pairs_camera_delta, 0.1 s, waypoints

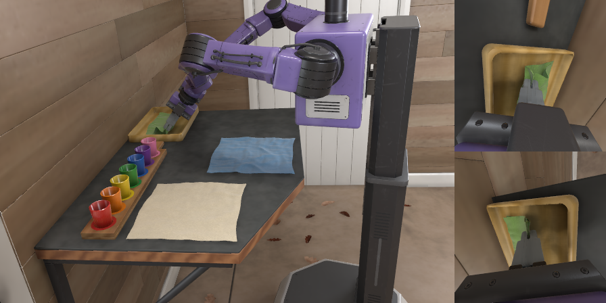R -190 -171 1594, -56 71 42, 82 55 16, 3. L -214 -93 1432, -56 71 42, -82 -56 -15, 2. Base. Camera 540, -8 -90 -42

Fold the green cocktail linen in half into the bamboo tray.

R: position x=+15 y=+4 z=+1 rotation rx=+0.1 ry=-0.4 rz=+0.9 grip=+1 | L: position x=+15 y=+5 z=+0 rotation rx=-0.5 ry=-0.5 rz=+1.0 grip=+1 | base forward=+0 left=+0 turn_left=+0.0
